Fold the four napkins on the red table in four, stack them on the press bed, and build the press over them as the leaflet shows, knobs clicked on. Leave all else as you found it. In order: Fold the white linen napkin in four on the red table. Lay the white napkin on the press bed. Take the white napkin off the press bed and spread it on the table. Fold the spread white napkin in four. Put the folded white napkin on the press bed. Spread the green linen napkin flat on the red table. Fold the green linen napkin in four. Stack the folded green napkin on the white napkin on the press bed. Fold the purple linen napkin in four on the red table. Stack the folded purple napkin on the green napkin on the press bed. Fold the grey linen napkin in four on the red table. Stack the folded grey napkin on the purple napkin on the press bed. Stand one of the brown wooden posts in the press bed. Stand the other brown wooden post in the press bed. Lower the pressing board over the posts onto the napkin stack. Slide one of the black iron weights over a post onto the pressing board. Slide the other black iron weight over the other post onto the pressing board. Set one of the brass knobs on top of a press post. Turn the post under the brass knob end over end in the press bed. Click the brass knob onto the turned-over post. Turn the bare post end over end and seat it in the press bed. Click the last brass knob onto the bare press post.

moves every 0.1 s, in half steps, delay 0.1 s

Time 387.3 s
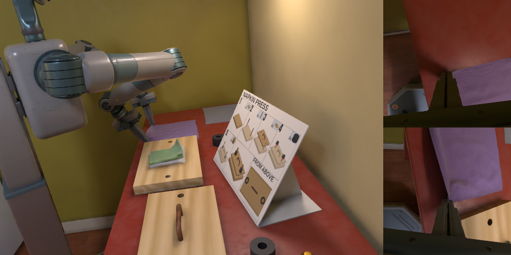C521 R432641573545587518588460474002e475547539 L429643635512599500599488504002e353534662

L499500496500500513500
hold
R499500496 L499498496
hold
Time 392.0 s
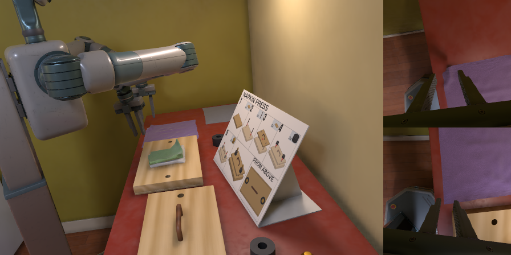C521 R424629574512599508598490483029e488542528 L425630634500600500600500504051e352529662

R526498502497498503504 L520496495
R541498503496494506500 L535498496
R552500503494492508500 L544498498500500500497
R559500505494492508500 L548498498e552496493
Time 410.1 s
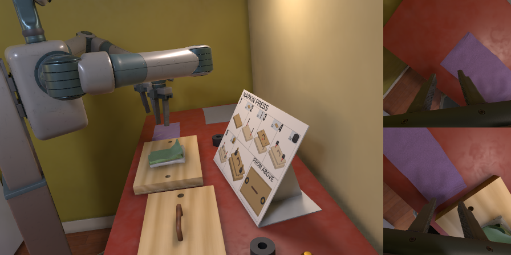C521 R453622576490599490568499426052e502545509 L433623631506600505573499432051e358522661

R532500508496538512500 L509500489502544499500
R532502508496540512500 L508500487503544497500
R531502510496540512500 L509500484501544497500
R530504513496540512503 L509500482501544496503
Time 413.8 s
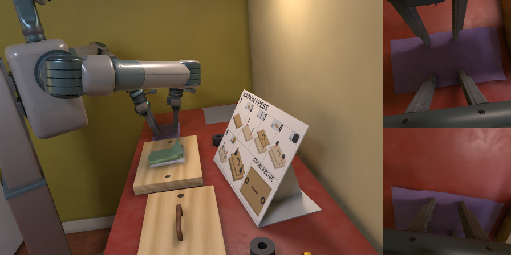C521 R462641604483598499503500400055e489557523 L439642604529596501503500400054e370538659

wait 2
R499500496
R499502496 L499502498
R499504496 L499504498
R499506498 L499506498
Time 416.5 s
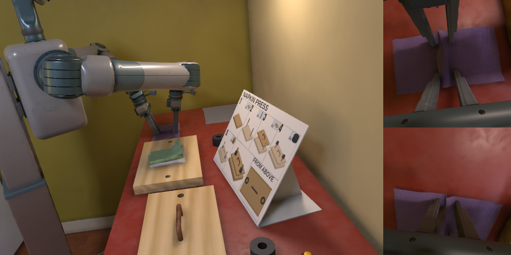C521 R462643605483599500503500400034e489558523 L440643604530595501503500400033e369540659

L499506498
hold
R499506496 L499504496500500500500
R499506496500500500495 L499504496500500500495
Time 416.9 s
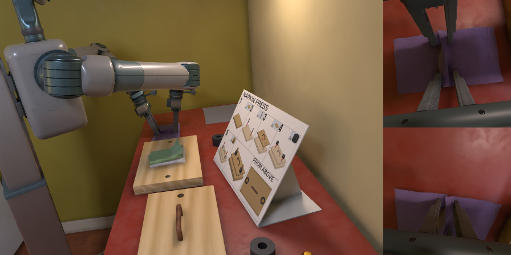C521 R462643605483599499504500400029e488558523 L440643604529596501504500400029e370540659

hold
L497504499
L497506499
R499506496500500500495 L497506499500500500495
hold
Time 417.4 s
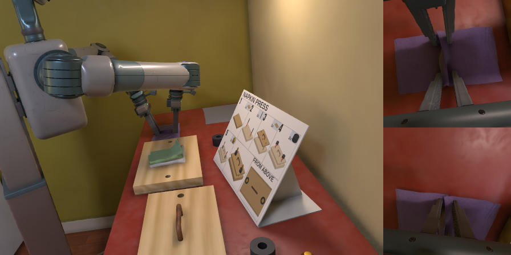C521 R462643605483599500504500400019e489558523 L440643604530595501504500400020e370540659

hold
L497504499
R499504496500500500494 L497504499501500502494
R499506496
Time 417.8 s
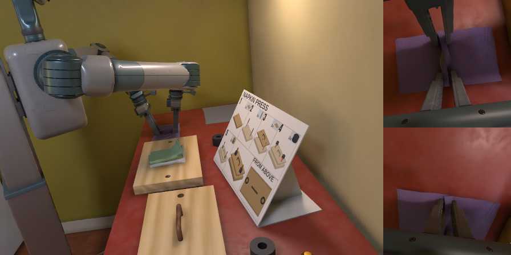C521 R462643605483599500504500400014e489558523 L440643604530595501504500400014e369540659

L499506496
L499506496500500500500
R499506496499502503493 L499504496500500500493
R499504496499502503493 L499504498500500500493
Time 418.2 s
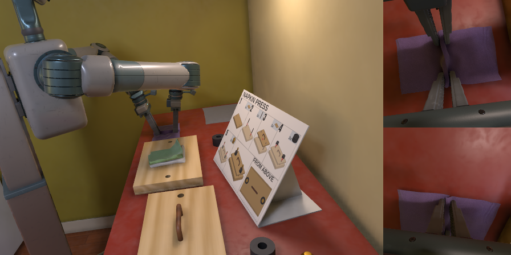C521 R462643604483599500503500400005e489558523 L440643604530595501504500400006e370540659

R501506497 L497506499
R501506497500500500500
hold
hold
hold
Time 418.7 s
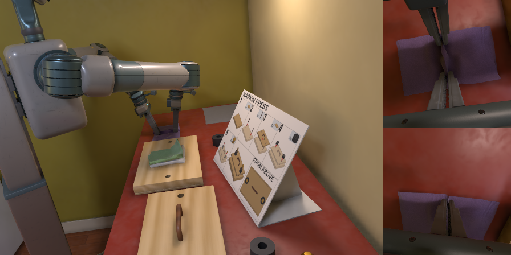C521 R462643605483598499503500400005e489558523 L440643604530595501504500400006e369540659

L497504497
hold
L497506497
hold
hold
hold
hold
hold
hold
hold
L497504499
hold
L497506499
hold
hold
hold
hold
hold
L497504497
hold
L497506497
hold
hold
hold
hold
hold
hold
hold
hold
hold
L497504497
hold
L497506497
hold
hold
hold
hold
hold
hold
hold
hold
L497504497
hold
L497506497
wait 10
R501502497 L497502497
hold
R501500497 L497500497
R501498497 L497498497
R501496497 L499496496
R501494497 L499494496500500500495
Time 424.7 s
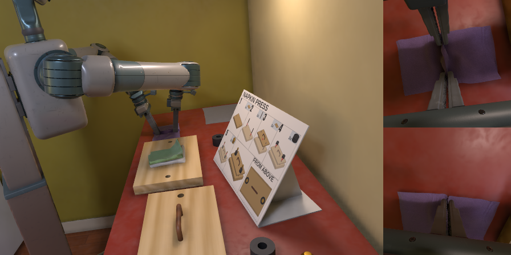C521 R462643605482598499503500400004e489558523 L440643604530596501504500400005e369540659

R501494497502500499495
hold
hold
hold
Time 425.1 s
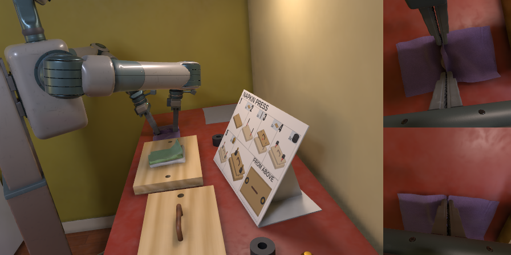C521 R462643605483598500503500400003e489558523 L440642604530595501504500400002e369540659

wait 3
R499488496 L497488499
R499476496 L497476499
R499460496 L499462498501502502500
R499450498 L501452496
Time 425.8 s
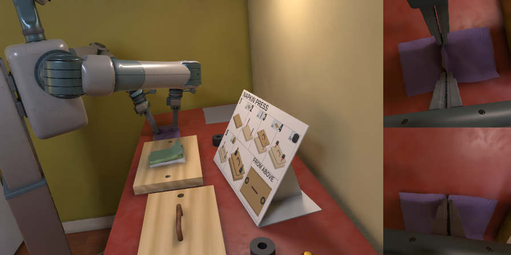C521 R462640604483598500503500400003e490556523 L440640604530595501504500400002e368538660

R499444498 L501444497
R499440496497500499500 L501442497
R501440496 L502442499e499456498
R501440497 L503442497
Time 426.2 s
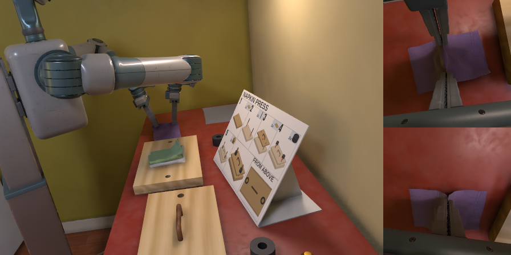C521 R462631604483599499503500400003e491550523 L440631604529596501503500400002e368532660

R504440494 L505440496
R507440496 L509440495
R511440494 L511440494
R513442494 L512442492
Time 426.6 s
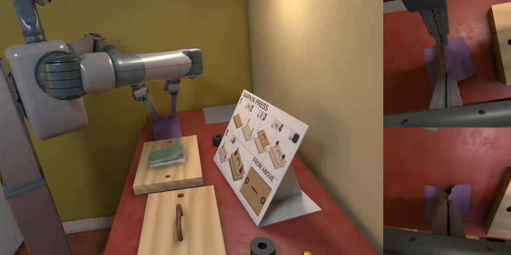C521 R463621604483599499503499400003e493545522 L441621604529596501503500400002e367525660

R516444492 L514444491
R518448490 L518446490
R523448488 L524450490
R527452486 L528452488e524464490
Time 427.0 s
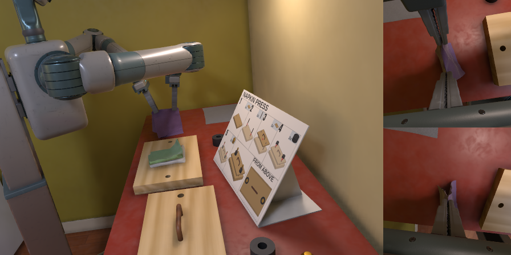C521 R466612603483599499503500400003e494540520 L444612603529596501503500400002e368519659

R531456485 L531458485
R533462484 L533460484
R529470486 L529470486
R521478488 L521476488
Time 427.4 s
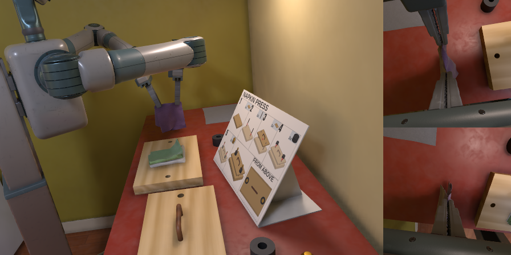C521 R472606601483599499503500400003e497536518 L449606601529596501503500400002e373514657

R512484492 L513486494
hold
L501496496
hold
